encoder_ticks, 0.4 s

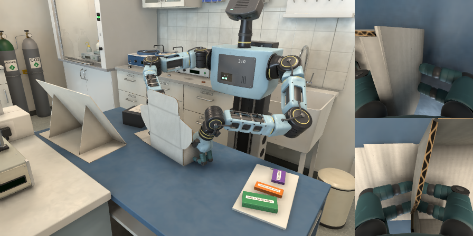R joints 83 37 -101 92 88 -77 -28, 471 -150 873, -8 1 -100, 12 99 0, 0, tips 18 -7 107, 19 6 106, -19 9 105, -19 -5 104. L joints 49 28 -55 88 72 -83 -51, 491 58 884, -4 -41 -91, 11 91 -41, 13, tips 19 15 106, 19 -14 105, -19 -14 105, -19 14 104. Torso joints 719. Base. Camera 1176 581 1407, -69 -62 -38, -67 74 1
2995,2469,897,3092,3053,1168,1729,0,18,-7,107,19,6,106,-19,9,105,-19,-5,104,2602,2372,1427,3050,2867,1098,1466,13,19,15,106,19,-14,105,-19,-14,105,-19,14,104,719,0,0,2048

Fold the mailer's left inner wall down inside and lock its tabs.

2988,2463,894,3080,3053,1172,1723,0,19,-2,103,19,-2,101,-19,3,102,-19,-1,102,2594,2366,1424,3027,2868,1111,1446,0,19,12,103,19,-9,101,-19,-9,101,-19,9,101,718,0,0,2048
